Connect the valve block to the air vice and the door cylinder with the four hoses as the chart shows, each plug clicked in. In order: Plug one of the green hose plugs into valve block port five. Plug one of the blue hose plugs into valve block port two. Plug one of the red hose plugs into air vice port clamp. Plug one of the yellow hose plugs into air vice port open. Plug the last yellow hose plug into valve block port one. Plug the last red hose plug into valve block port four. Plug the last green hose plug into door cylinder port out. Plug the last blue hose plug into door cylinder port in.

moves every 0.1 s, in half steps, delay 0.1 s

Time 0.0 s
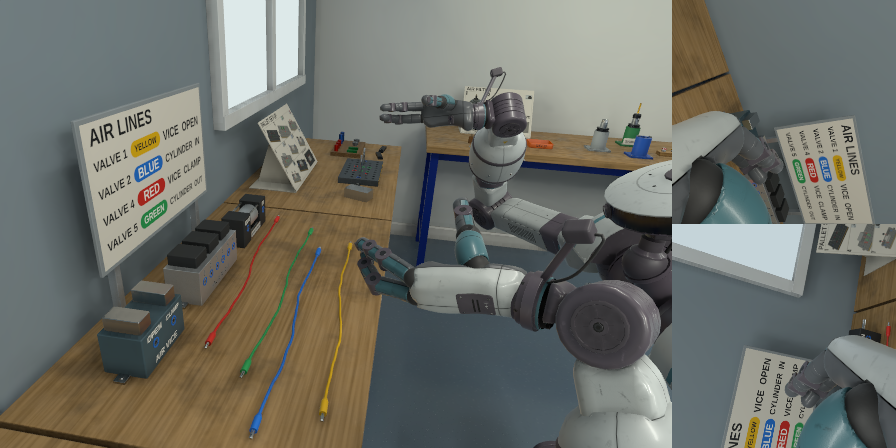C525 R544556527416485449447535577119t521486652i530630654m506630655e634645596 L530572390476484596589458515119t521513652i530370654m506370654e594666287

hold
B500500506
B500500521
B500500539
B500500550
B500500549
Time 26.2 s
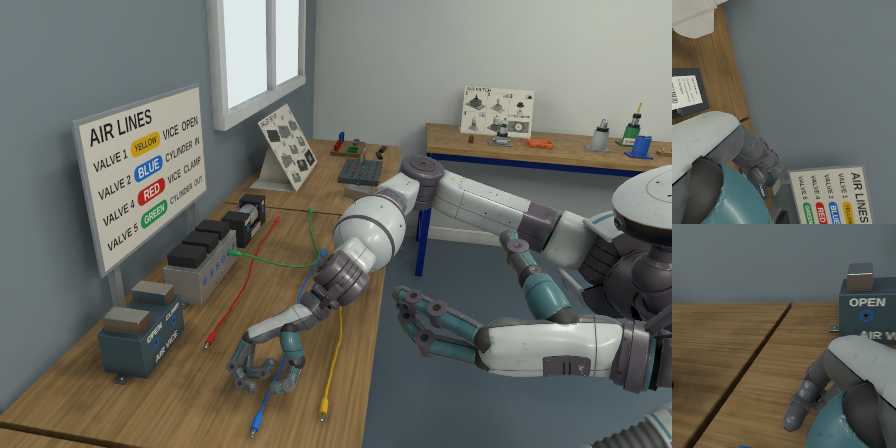C525 R474663405492578438401500512008t524538633i527578636m509554593e560605536 L539572363460484590585458530119t521514652i530370654m506370654e619666272

R498506487
R496514475
R495524465
R493530461
R495528469e484514472
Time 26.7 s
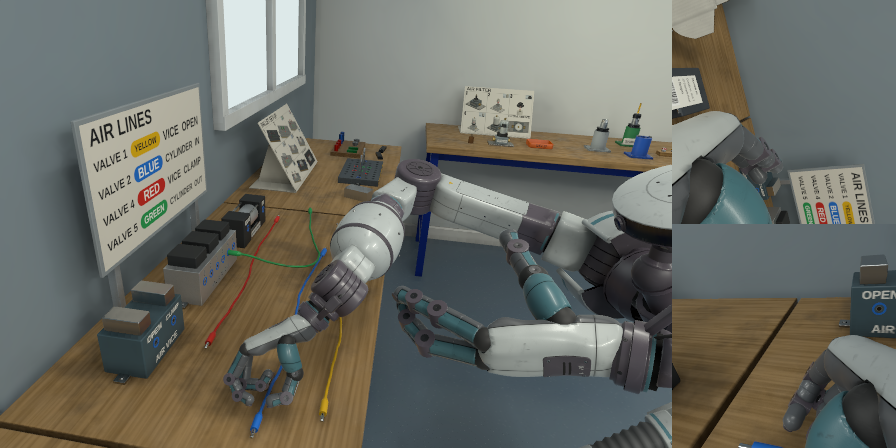C525 R473667398493579439401500512008t524538633i527578636m509554593e556608530 L539572363460484590585458530119t521514652i530370654m506370654e619666272

R498522483e491508483
R499508495499502502500e497502494
R501500498e500500500
hold
hold
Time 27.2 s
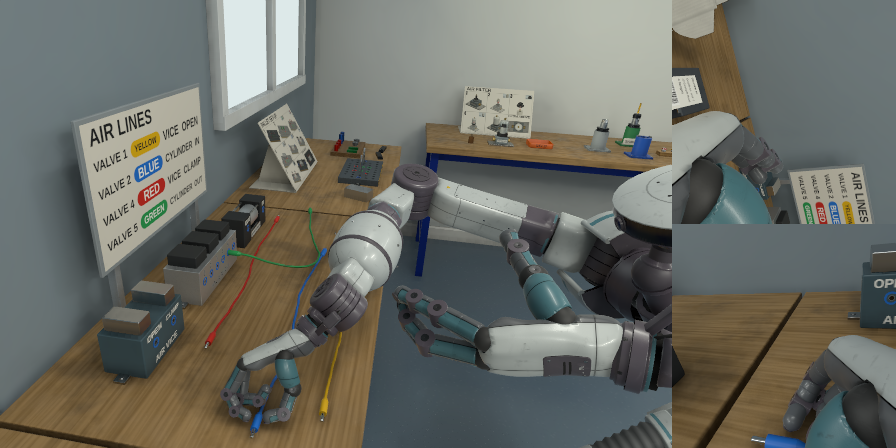C525 R473670396492578438401500513008t524538633i527578636m509554593e555609528 L539572363460484590585458530119t521514652i530370654m506370654e619667272

hold
R497504501
R497506501
R498506499
R498506499
hold
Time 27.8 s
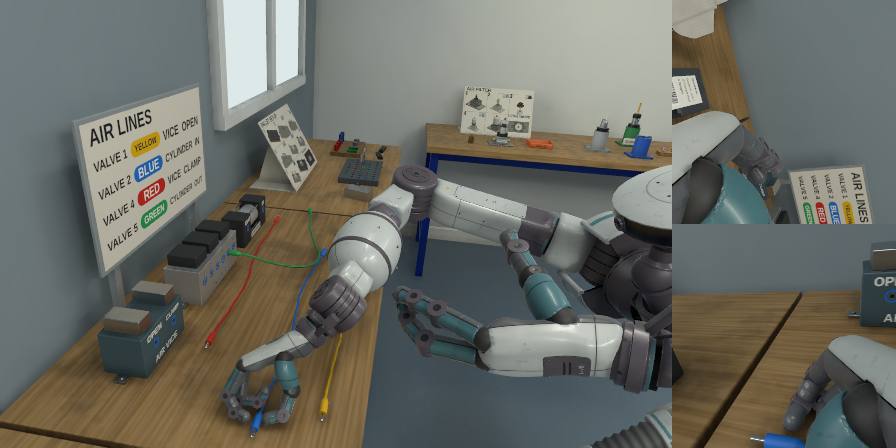C525 R473671396492578438401500513008t524538633i527578636m509554593e555610528 L539572363460484590585458530119t521514652i530370654m506370654e619666272

hold
Rt500502500i500498500
Rt499506500i500495500
Ri500495500
Rt499504500i500495500
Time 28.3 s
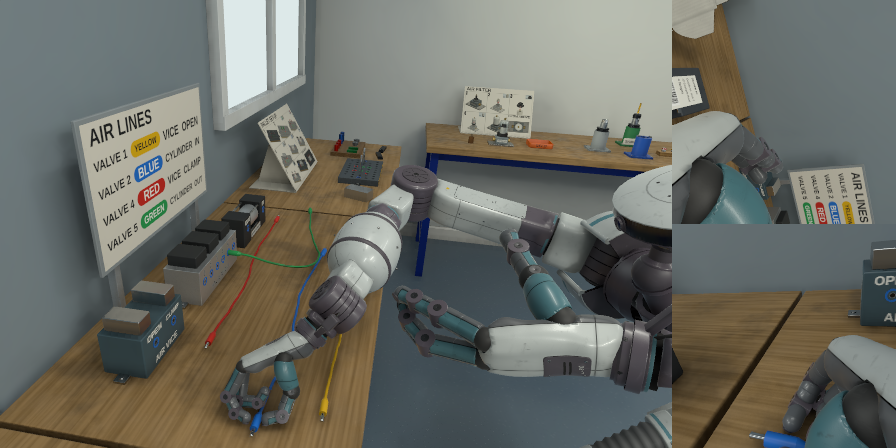C525 R473671396492578438401500513002t525542633i526575636m509554593e555610527 L539572363460484590585458530119t521514652i530370654m506370654e619667272

Rt499497500i500498500
Rt500506497i501492496m500500499
Rt502514493i503485492m500499496
Rt503521489i504481488
Rt502519491i503483490m500500496
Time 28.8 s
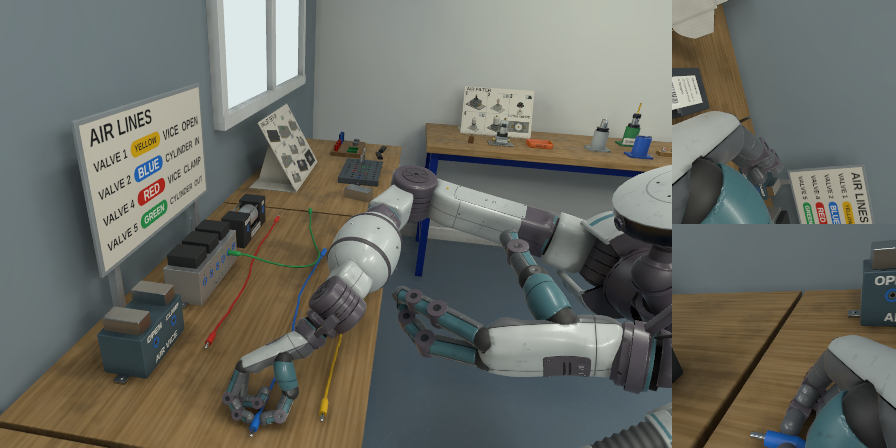C525 R473671396492578438401500513000t525544632i527571635m509554590e555610527 L539572363460484590585458530119t521514652i530370654m506370654e619667272

Rt502515493i503486492m500500496
Rt501510496i501490495m500500496
Rt501512494i499488493m500500496
Rt501510496i499490495m500500496
Rt501512495i501488494m500500496
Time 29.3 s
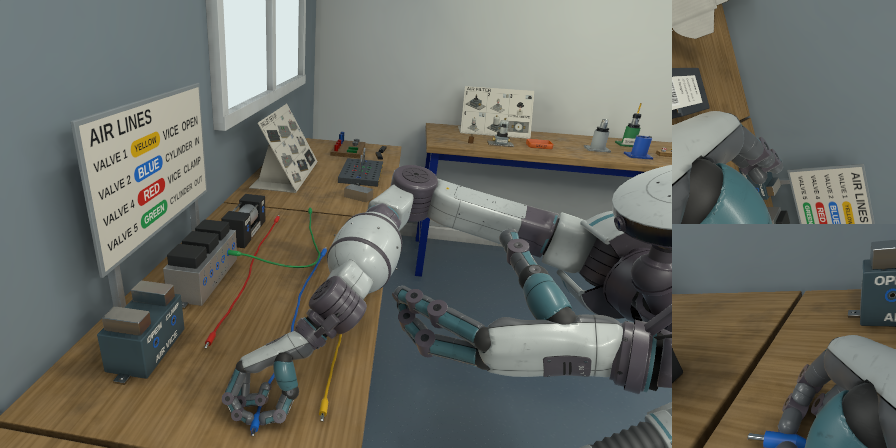C525 R473671396492578438401500513000t524544633i528571635m509554584e555610527 L539572363460484590585458530119t521514652i530370654m506370654e619667272

Rt502514493i503486492m500500496
R499498502t502516492i503484491m500501497
R501490503500502500500t502518490i503482489
R501474503498506499500t502517491i501483489m500502499
R502456504498508496500t502514493i498486492m500502498
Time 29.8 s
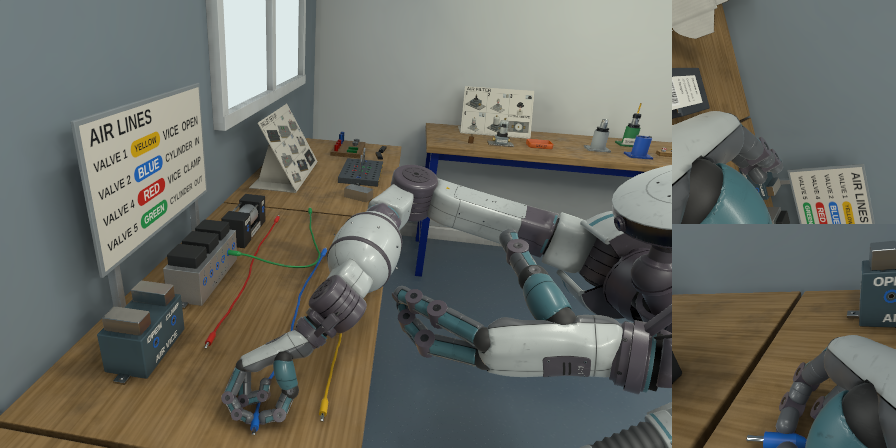C525 R473670396491578438401500514000t524544633i531571636m509555579e555609528 L538572363460484590585458530119t521514652i530370654m506370654e619667272

R503442506498512496500t502509495i499490494
R502434513498516496500t503508496i502491495e510458503
R500436521498518496500t502509495i502490494m500500501e510458503
R495446532497522494500t502512494i502488493m500499501
R491464548495526493500t502510496i502490495
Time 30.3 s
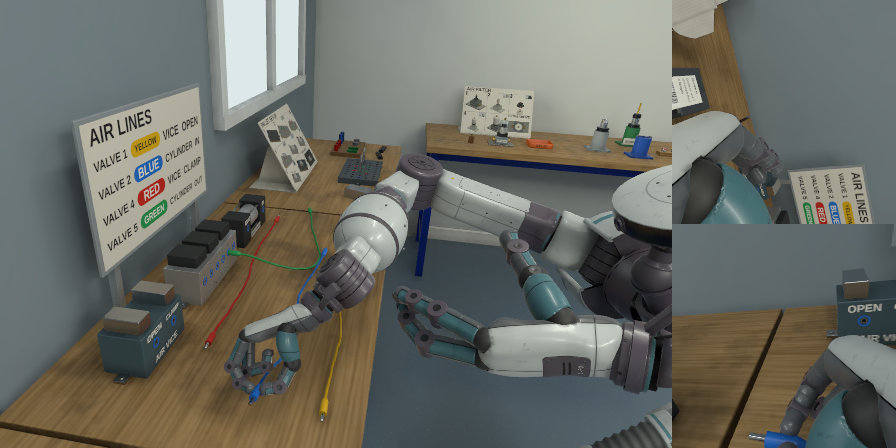C525 R473654400485577438404504528000t524544633i527571635m509557578e558600530 L539572363460484590586458530119t521514652i530370654m506370654e619666272

R486482564495530493500
R485494574496532491500t502512494i502488493
R484498579494534490500t502514493i502486492e516496528
R483500580493534492500t502516492i503484491e518494529
R483500580493534492500t503518490i504483489e515498525
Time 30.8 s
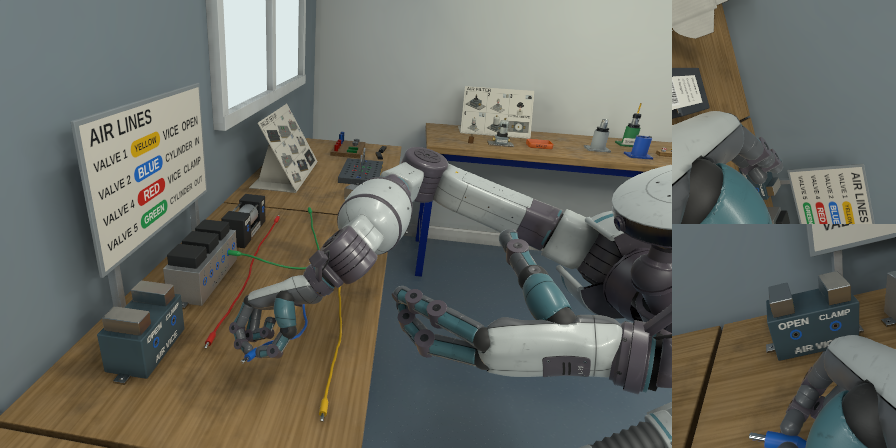C525 R468650419473575439417514554000t524544633i527571635m509556578e562599538 L539572363460484590585458530119t521514652i530370654m506370654e619667272

R482502579494536490500t503520489i503481488e515498525
R482502579494536490500e512498519
R482500579496534491500e512498519
R482502579496534491500e512496516
R482500579494536490500
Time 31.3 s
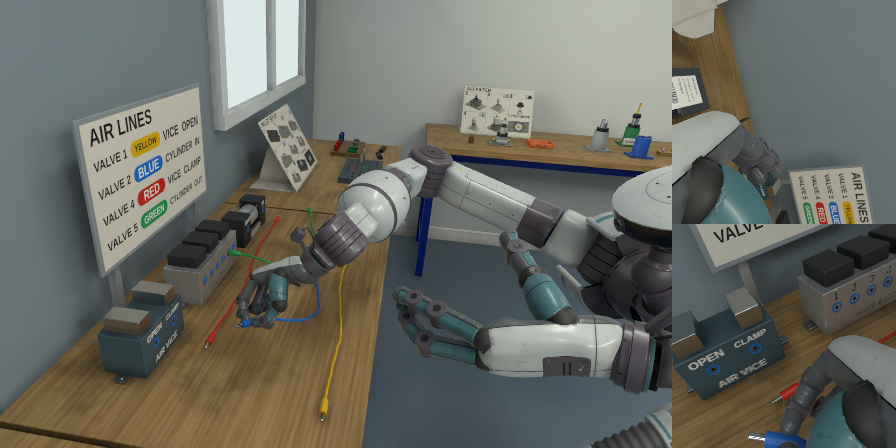C525 R464650439461574445438523575000t523544633i528571636m509556578e565600543 L539572363460484590585458530119t521513652i530370654m506370654e619667272

R483502580494536490500
R483500578494534490500
R483500578496534491500
R480500578496536491500e506494506
R480500578494536490500
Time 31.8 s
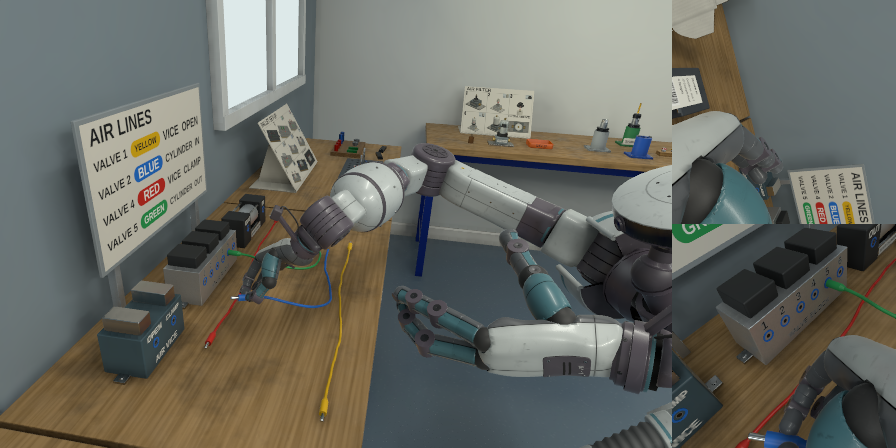C525 R458650463450575456471533590000t523544633i528571636m509556578e568600548 L539572363460484590585458530119t521514652i530370654m506370654e619666272

R483500578494534490500
R482502579494534490500
R479502576495534493500
R479506569495532493500
R476512558495528493500e491500488
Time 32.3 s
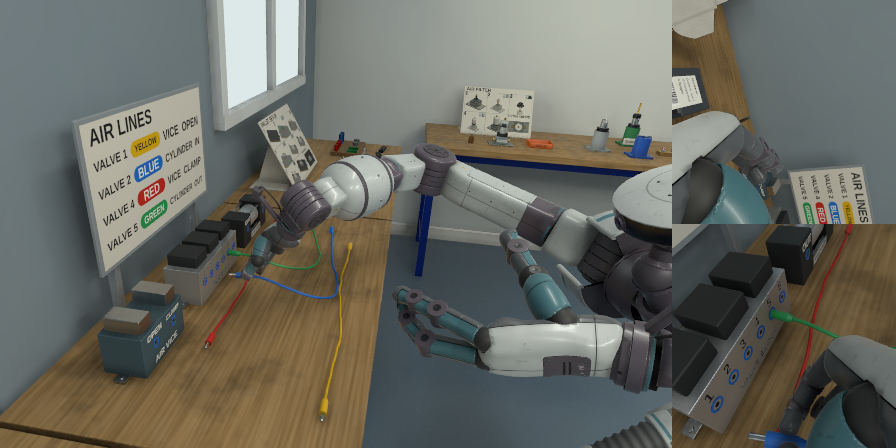C525 R453650483445577467501540592000t523544633i528571636m509556578e569601549 L539572363460484590585458530119t521514652i530370654m506370654e619666272

R471522541497522494500
R471528527500516496500
R471530513499512497500
R476526505498508499500
R486518501500504500500t503517491i502483489
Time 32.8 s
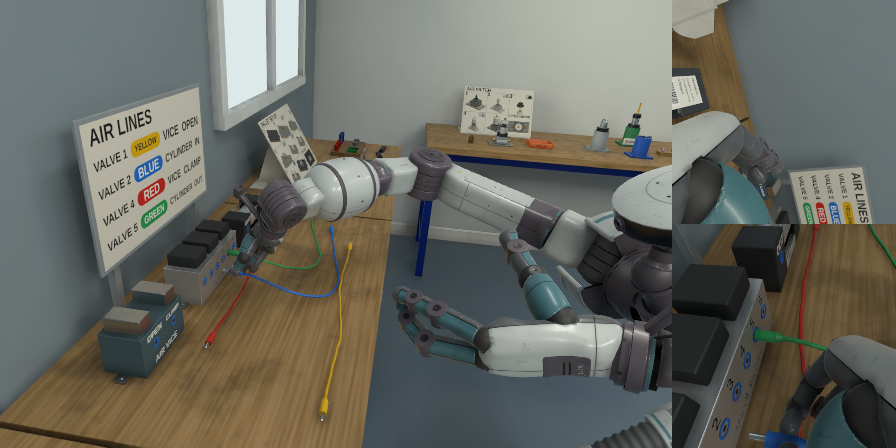C525 R446657494444579475520542588000t523544633i528571636m509556578e565603544 L539572363460484590585458530119t521514652i530370654m506370654e619666272

R492510502
R497504501t502513493i501486492m500501499
Rt502510495i499490494
R500500500t502508496i499491495
hold
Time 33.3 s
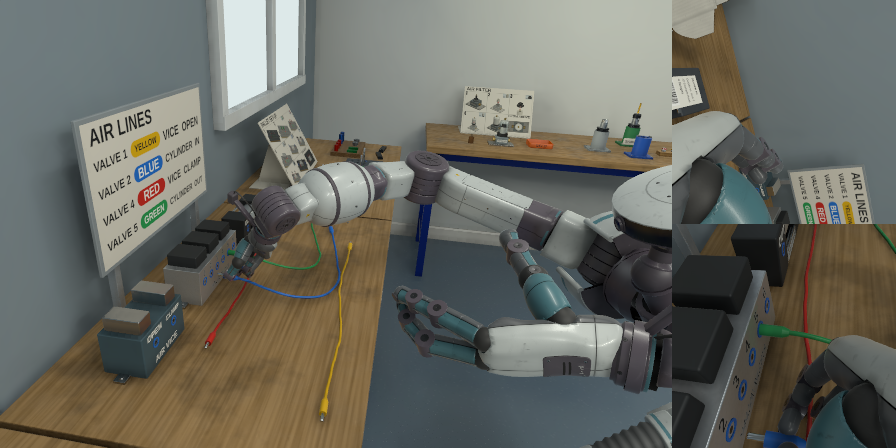C525 R443659494443579476522542588000t523544633i529571636m509557577e564604543 L539572363460484590585458530119t521514652i530370654m506370654e619667272

hold
Rm500499501
R495498501499500495500
R488498505497500489500
R485498503497500489500
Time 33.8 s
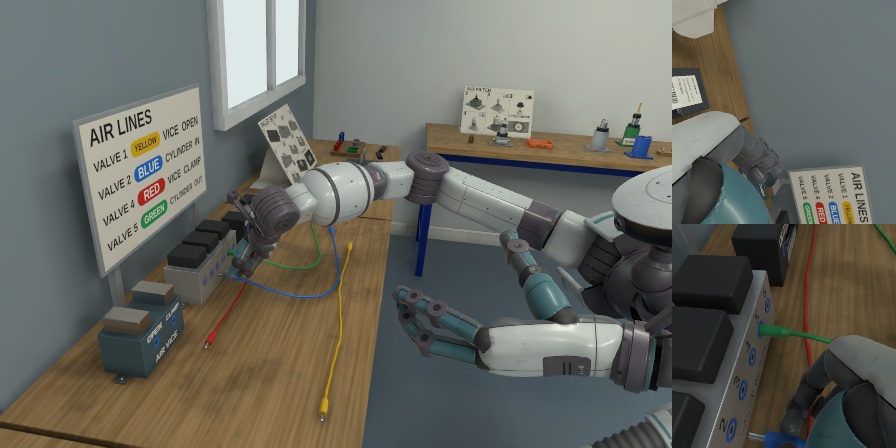C525 R443659495445580476523542588000t524544633i528571636m509556578e563604541 L539572363460484590585458530119t521514652i530370654m506370654e619667272

R486498504497502489500
hold
hold
Rt501509496
hold
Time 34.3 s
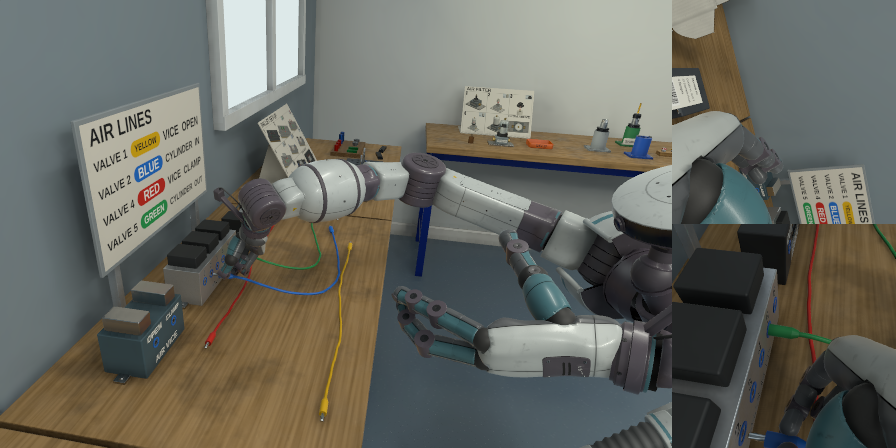C525 R441659495450583475526542587000t524544633i528571636m509556578e561604537 L539572363460484590585458530119t521514652i530370654m506370654e619667272

hold
R497498501500498500500
R497496501501498503500
R495498501
R492500502500500500500
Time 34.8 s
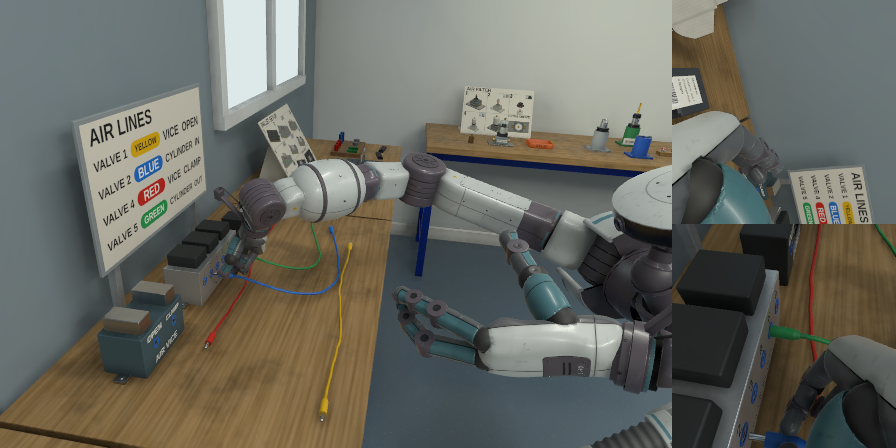C525 R440658495449582475525542587000t523544633i528571636m509556578e561604538 L539572363460484590585458530119t521514652i530370654m506370654e619667272

R488500500
R490500501
R495500501
Rt502511495i501489494
R498500499t503513494i502487493
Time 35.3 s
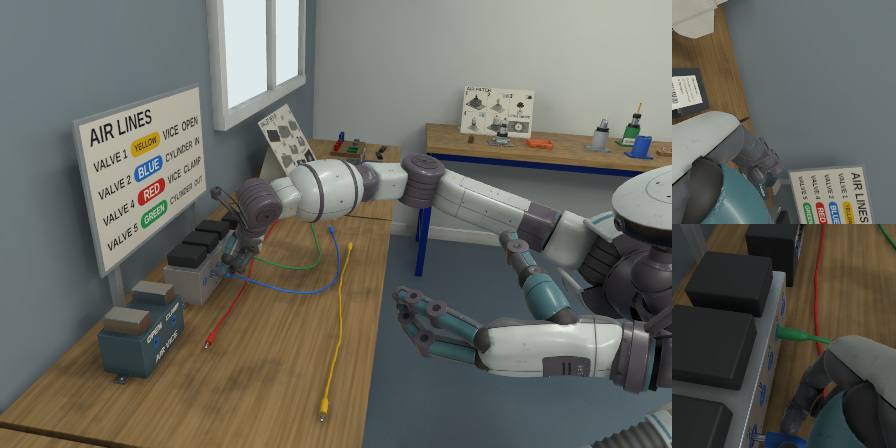C525 R438658496450583475525542587000t523544633i528571636m509556578e560604536 L539572363460484590585458530119t521514652i530370654m506370654e619667272

Rt502512494i502488493
Rt502508496i502491495
R497500501t502511495i502488493
R493500500t502509495i502490494
R488500500t502511495i502488493
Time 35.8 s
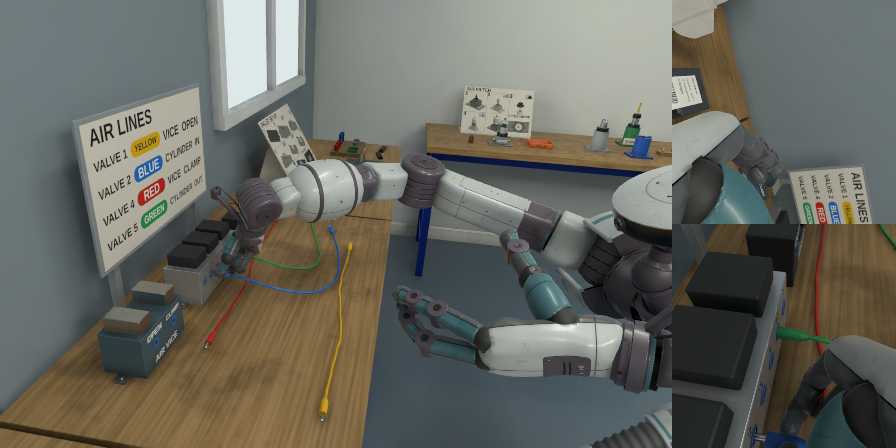C525 R438658496450583475525542587000t523544633i528571636m509556578e560604536 L539572363460484590585458530119t521514652i530370654m506370654e619667272

R487502502t503514493i503486491
R485502503t503516492i503484490
R486500501t503518490i502482488
R484500500t505519490i501481487
R483502502
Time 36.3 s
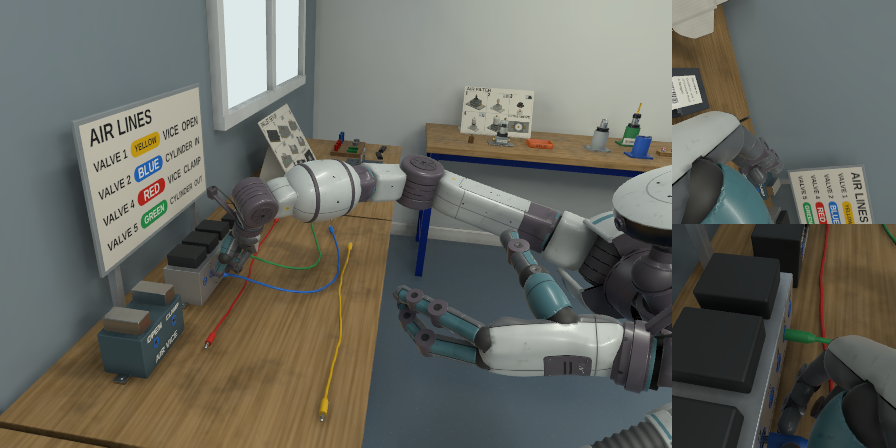C525 R436658496450583475525542587000t521545632i529571636m509556578e558605533 L539572363460484590586458530119t521514652i530370654m506370654e619666272

R482502503
R479502504
R480502502
R485500503
R485500503
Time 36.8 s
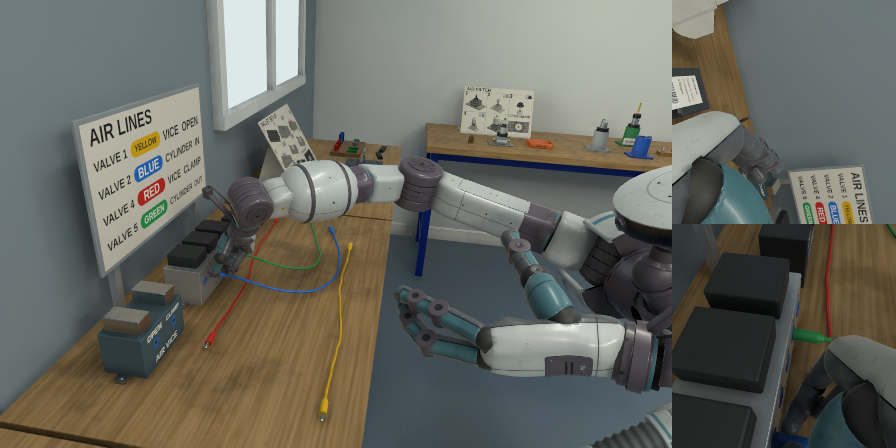C525 R434659496450583475525542587000t520545632i527572636m509556578e557605532 L539572363460484590586458530119t521514652i530370654m506370654e619667272

hold
R497502501
hold
hold
hold
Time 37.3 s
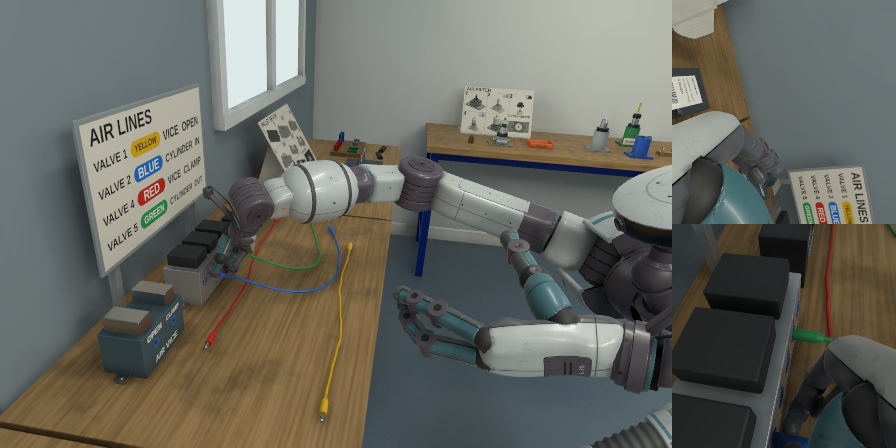C525 R434659496449582475525542587000t520545632i527571636m509556578e558605532 L539572363460484590586458530119t521514652i530370654m506370654e619667272

hold
hold
R499500502
R502500501
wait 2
Rt504514493i503485491
Rt502505498i501495497
Rt500499500i500501500
hold
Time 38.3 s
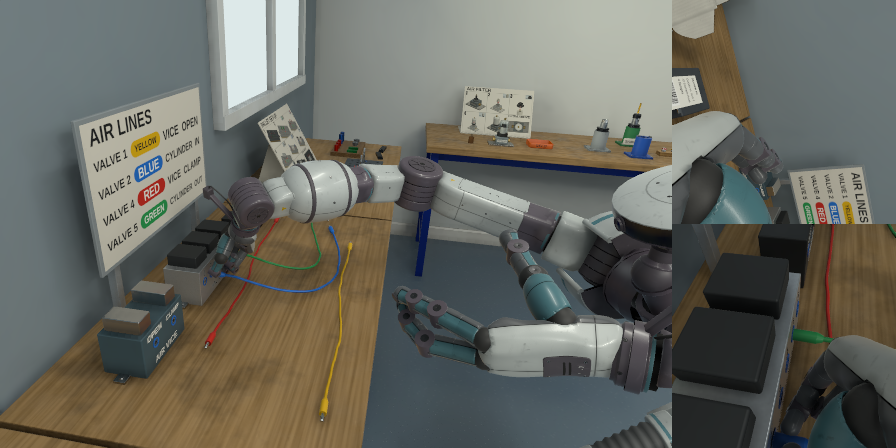C525 R434658497449582475525542587000t520544632i527572636m509556578e558605533 L539572363460484590585458530119t521514652i530370654m506370654e619667272

Rt500499500i500501500
R501502498t500499500i500501500
Rt500497500i499503500
R500500500t500496500i499504500
hold
Rt502499501m500499506
Rt503500501m500499507
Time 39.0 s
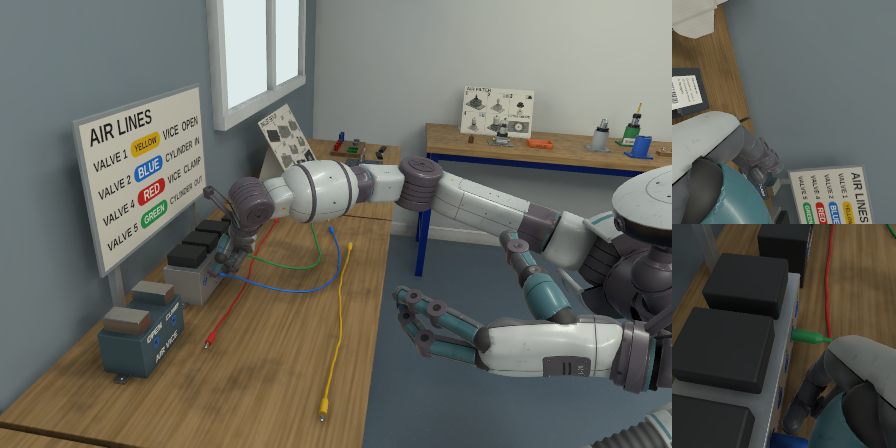C525 R434659496450583475525542587006t520540632i526577636m509556578e558605533 L539572363460484590585458530119t521514652i530370654m506370654e619667272

R504492500m500500507
R508484502t502500500m500500507
R514472504500498500500m500500507
R520464502502494501500t501499500i500501499
R521460496502488504500m500500503
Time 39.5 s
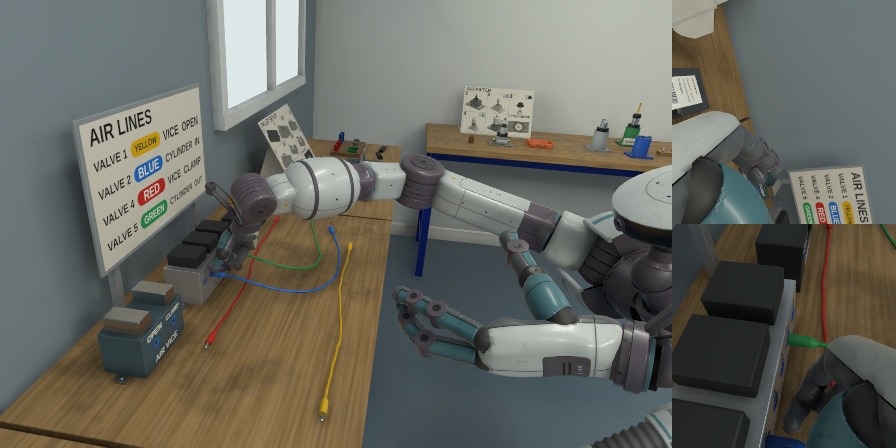C525 R436654497450583474524542588006t524540633i526577636m509555591e560603536 L539572363460484590585458530119t521514652i530370654m506370654e619667272

R519464488505482507500i500501500
R512474479507476508500t500498500i500502500
R507482472508470509500
R505488468507466511500t500497500i499502500
R507492467507466511500
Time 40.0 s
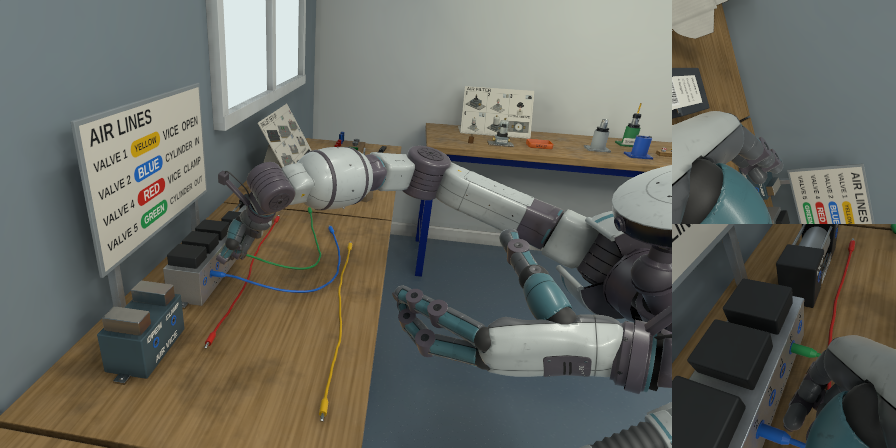C525 R440647492450581469505538592009t524538633i526579635m509555593e564600541 L539572363460484590586458530119t521514652i530370654m506370654e619667272

R508498466507466511500i500501500
R510502467507466511500
R510506467507466511500e519504527
R510508467506466513500e516500523
R510508467508466514500e515504522
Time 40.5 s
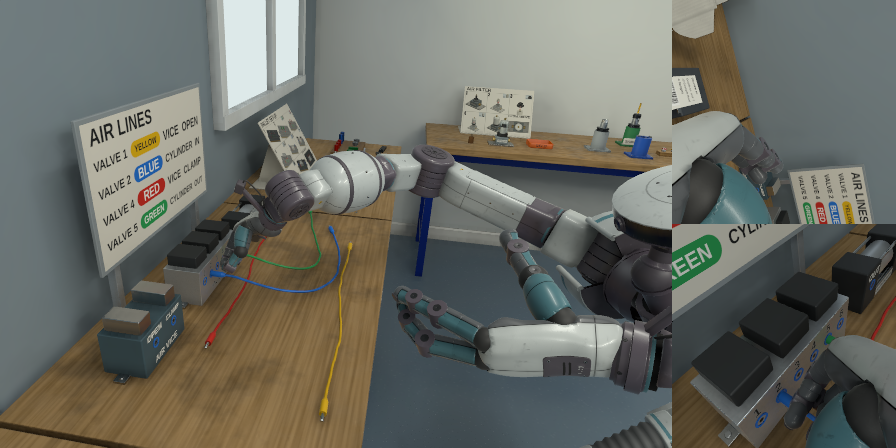C525 R442647482453578459468528590011t524536633i526581635m509555593e569601548 L539572363460484590586458530119t521514652i530370654m506370654e619667272

R510508467509466512500e513512521
R510506467507466511500
R509514468507466511500
R506516466507466511500
R503524467507466511500
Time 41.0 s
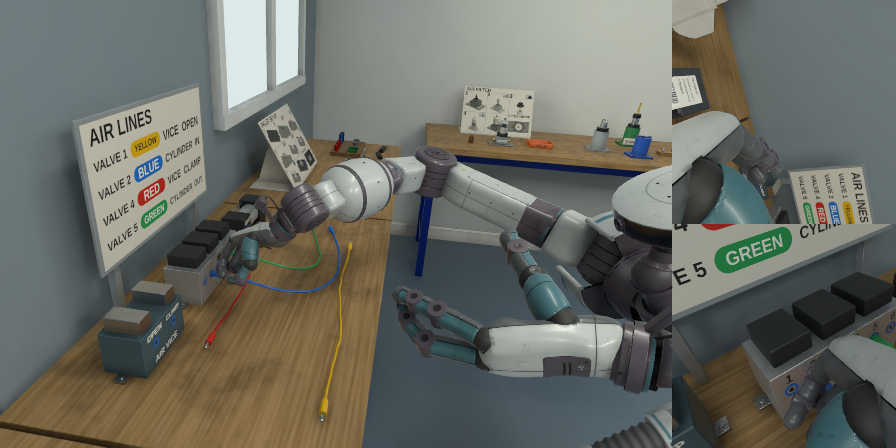C525 R445649472459578452438515577011t524536633i526581635m509555593e571604553 L539572363460484590585458530119t521514652i530370654m506370654e619667272

R499532467506466513500
R494542466506468513500
R490544469506470510500
R490538473505474507500e495514497
R494528483503482506500
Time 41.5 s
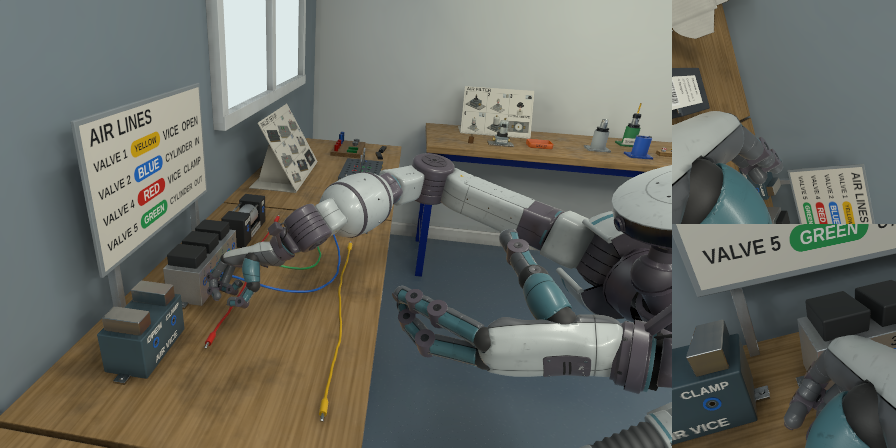C525 R445659463467578446417503556011t524536633i526581635m509555593e571610554 L539572363460484590585458530119t521514652i530370654m506370654e619667272

R497516489501490505500
R498508496
hold
hold
hold
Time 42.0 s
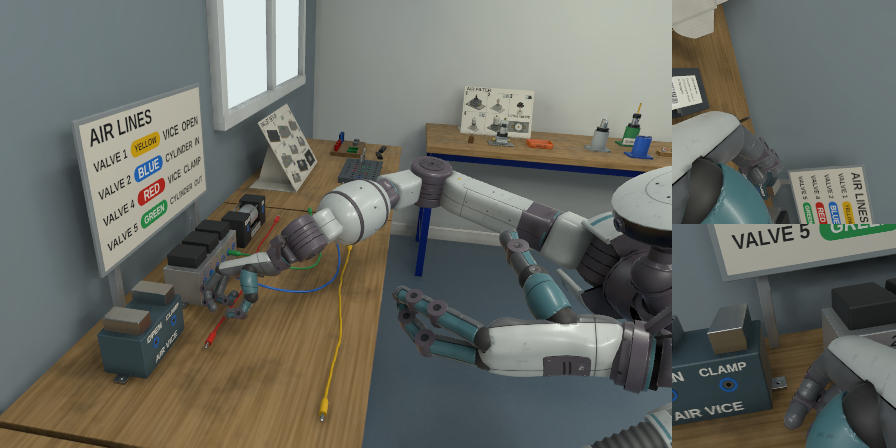C525 R444662460469578445413500550011t524536633i526581635m509555593e570611553 L539572363460484590585458530119t521514652i530370654m506370654e619667272

R496508486500496500500
R490516473500492500500
R485528461500492500500
R484534456500492500500
R488530465500494500500
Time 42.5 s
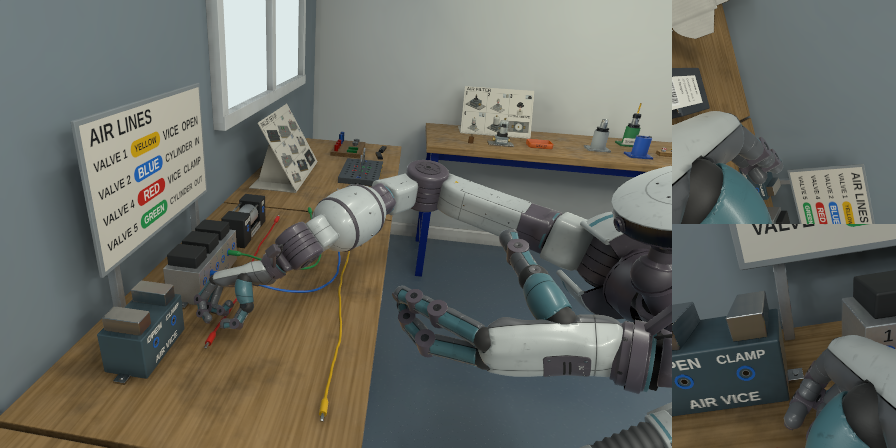C525 R441667453472578443410500545011t524536633i526581635m509555593e566614548 L539572363460484590585458530119t521514652i530370654m506370654e619667272

R492522482
R497510494
hold
hold
hold
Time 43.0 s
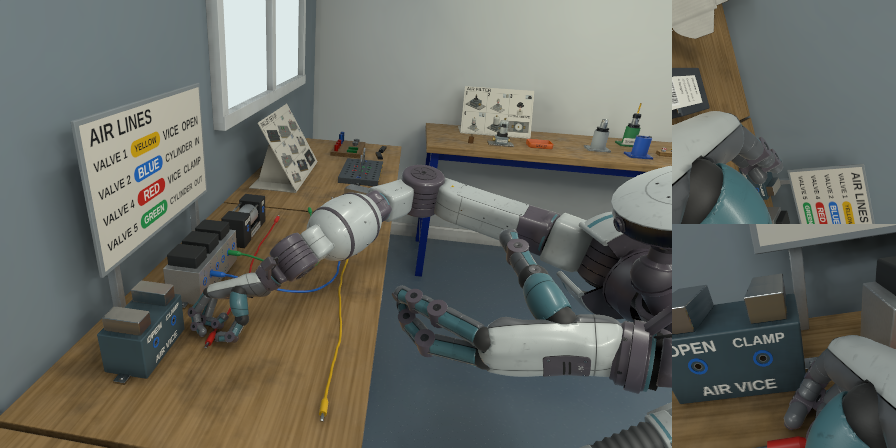C525 R440670450473578443410500544011t524536633i526581635m509555593e564615546 L539572363460484590585458530119t521514652i530370654m506370654e619667272

R500502500
R499504502
R499506502
R499506502
R500506500
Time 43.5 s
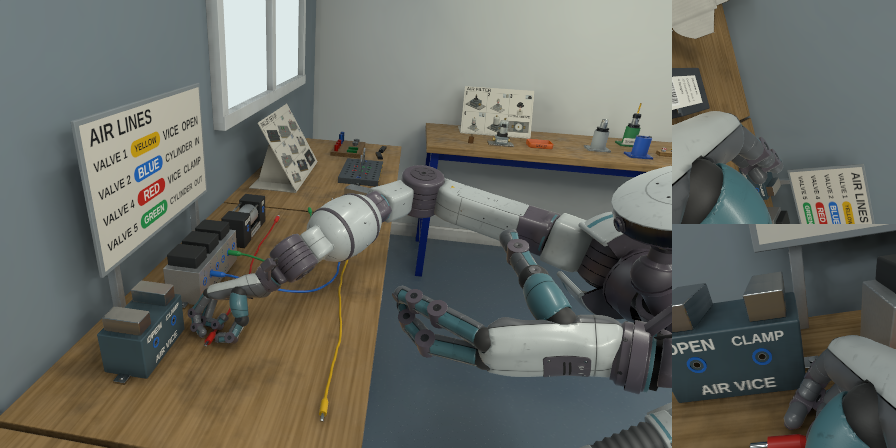C525 R440671450473578443410500544011t524536633i526581635m509554593e564616546 L539572363460484590585458530119t521514652i530370654m506370654e619667272

R500504500t500501500i500498500
Rt500505500i500495500
hold
Ri501495500
Ri501495500
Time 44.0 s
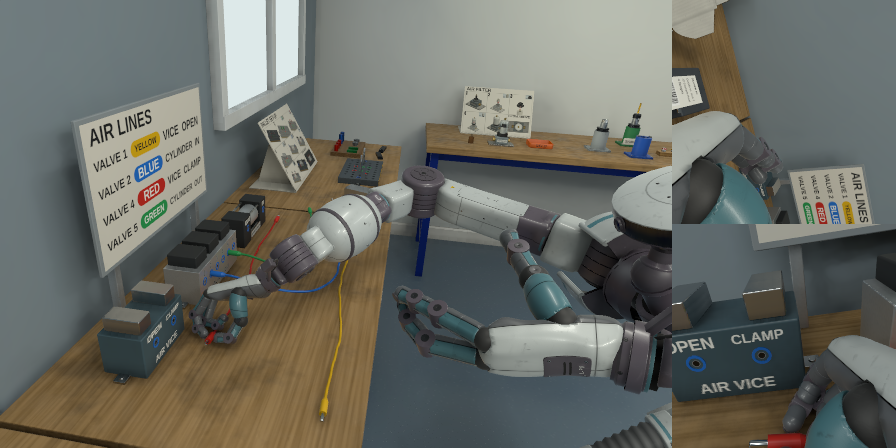C525 R440671450473578443410500544004t524540633i527575635m509554593e564616546 L539572363460484590585458530119t521514652i530370654m506370654e619667272

Rt500502500i501495500
Rt500499500i500498500
Rt500506497i501493496m500500499
Rt502515493i503485492m500499496
Rt503521490i504480489
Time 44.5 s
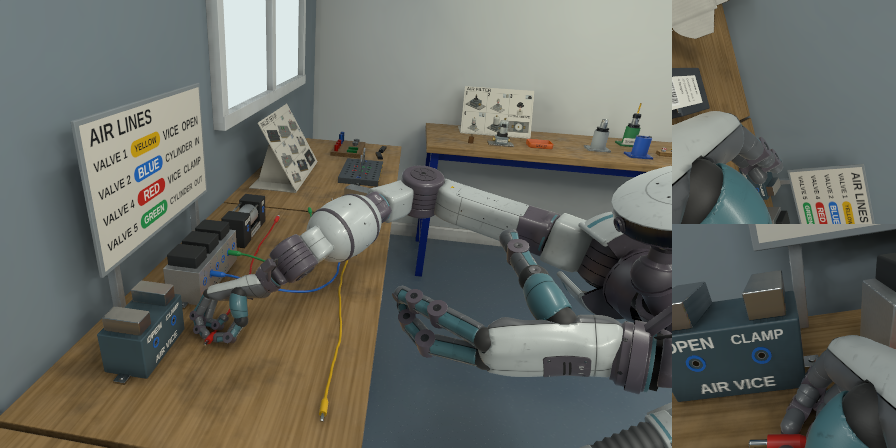C525 R440671450473578443410500544001t524541632i527571634m509554592e564616546 L539572363460484590585458530119t521514652i530370654m506370654e619667272

Rt502519491i503483491m500500496
Rt502519490i502483490m500500496
Rt502520489i504482489m500500496
Rm500500496
Rm500500496
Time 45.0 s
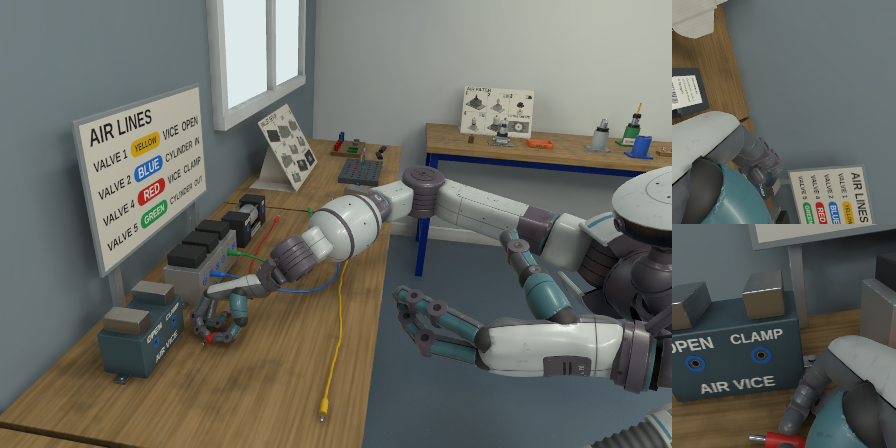C525 R440671450473578443410500544000t525543633i527569634m509554584e564616546 L539572363460484590585458530119t521514652i530370654m506370654e619667272

hold
Rm500501497
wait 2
R500498500500502500500m500501498
R502494501498506499500
R504484500495514497500t502518491i503484491e501486498
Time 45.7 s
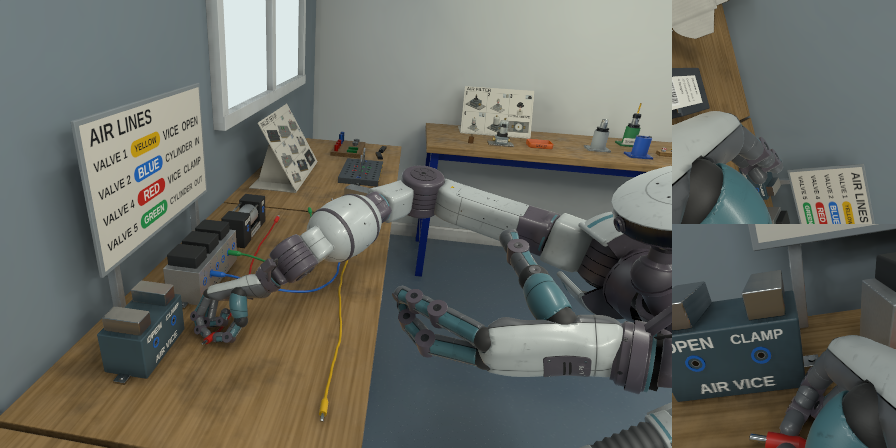C525 R440671450472578444411501545000t525543633i527569634m509555579e564616546 L539572363460484590585458530119t521514652i530370654m506370654e619667272

R506474501494522494500t501514493i502488493m500501498
R508466502493528492500t501511495i502490495
R511464502493532489500t501512494i502489494m500500499
R509460501493534489500t502515493i503487493m500500501
R510458499493534489500t502517491i503485491
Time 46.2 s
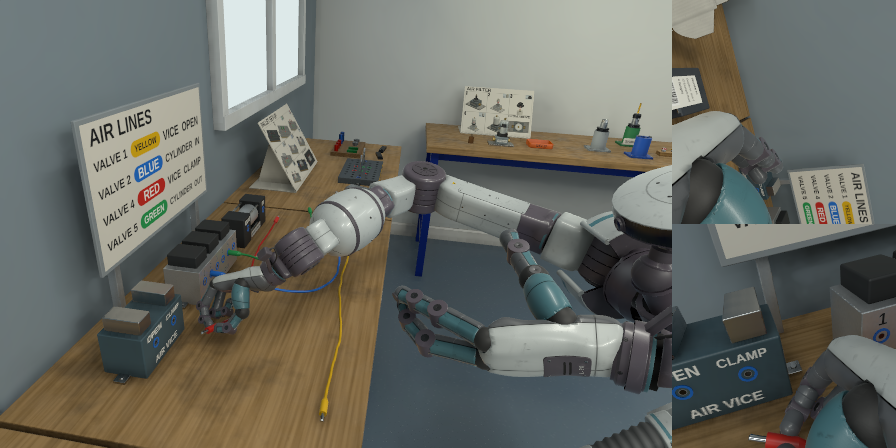C525 R442663451464576446424510564000t525542633i528569635m509556577e563610544 L539572363460484590585458530119t521514652i530370654m506370654e619667272

R510458499493534489500t502519490i503483490m500500501
R511460502493536489500t502520489i502482489
R508464498493536489500
R506468494493536489500e486470464
R503478490493534489500
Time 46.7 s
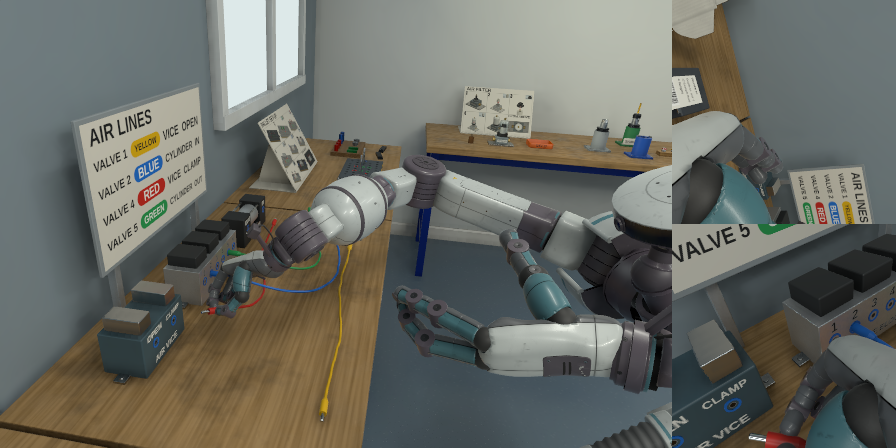C525 R444653452455576453450523584000t525543633i528570635m509556578e560604537 L539572363460484590585458530119t521514652i530370654m506370654e619667272

R500486484493534489500
R498494480493536489500
R494500478493536489500
R492504477491536488500
R490508481491536488500
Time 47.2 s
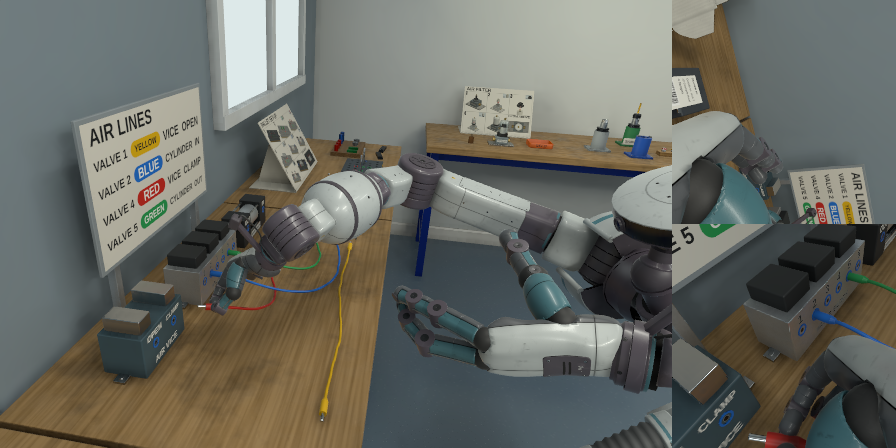C525 R443651448448577462482534593000t525543633i528570635m509556578e554602523 L539572363460484590585458530119t521514652i530370654m506370654e619666272

R485516486493534489500
R477526491493534489500
R475532495493532489500
R473532498493528492500
R478524501496522495500
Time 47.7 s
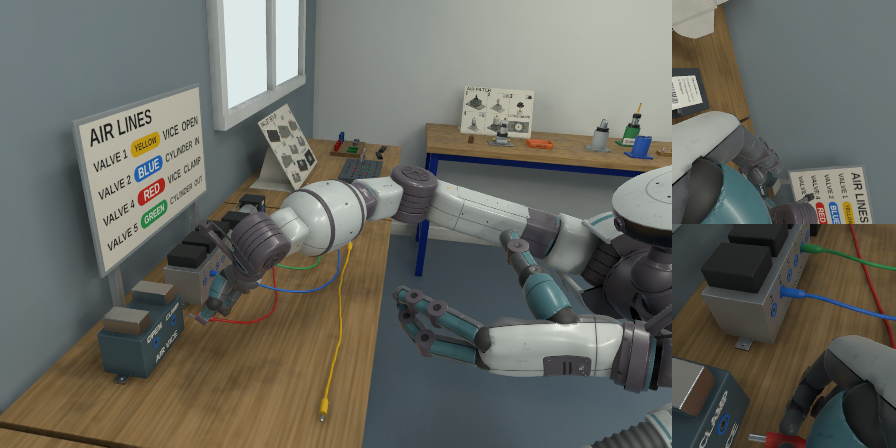C525 R438657446446580473515541590000t525543633i528570635m509556578e548606507 L538572363460484590585458530119t521514652i530370654m506370654e619666272

R487516502498514496500
R495506501499508497500
Rt502515492i502485492
Rt501511494i501489494m500500499
R500502500t501508496i501492496
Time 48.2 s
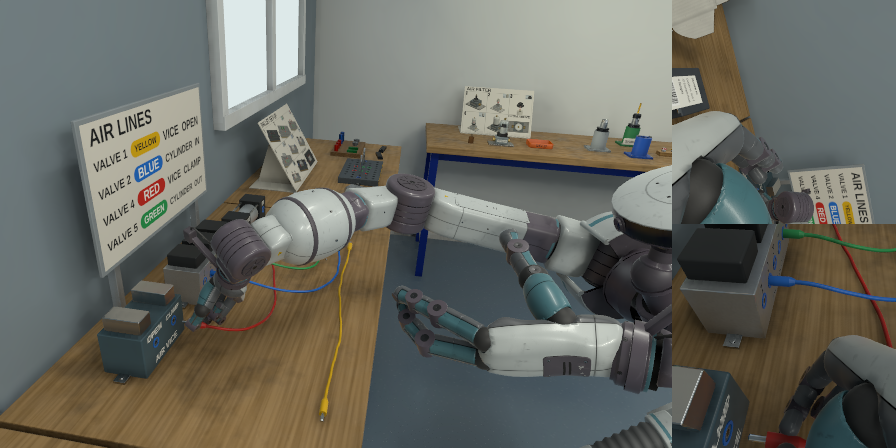C525 R435660446446581477525542587000t524543633i527569635m509556578e547608503 L539572363460484590585458530119t521514652i530370654m506370654e619667272

hold
Rt501509496m500500501
hold
hold
hold
